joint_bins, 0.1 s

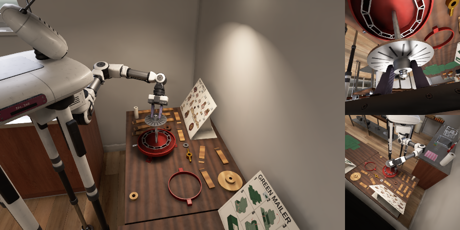R joints -36 103 93 105 38 84 -88, 583 -203 1030, -58 -27 -77, 42 -91 0, 35. Torso joints 669. Base. Camera -186 -852 1730, 68 47 -57, 58 -82 2

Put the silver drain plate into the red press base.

129 123 135 128 134 124 131 1 128 128 128 128
